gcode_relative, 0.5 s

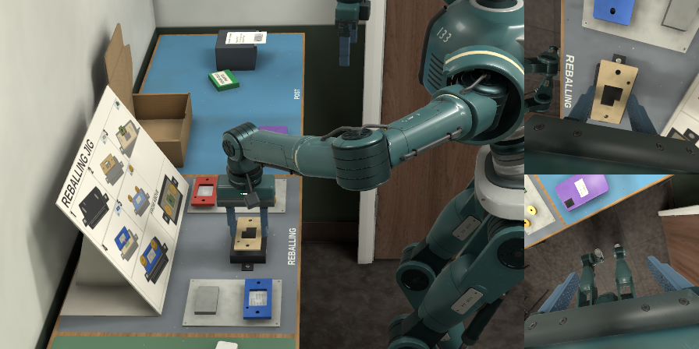R 332 -118 1105, 0 0 -100, 0 -100 0, 110. L 465 324 909, 0 0 -100, 98 17 0, 51. Base. Camera 105 1566 1929, 21 -80 -57, -97 -23 -4

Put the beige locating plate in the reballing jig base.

T2 G91 G1 X4.6 Y-14.5 Z-2.5 A0.0 B0.0 C0.0 S39.6
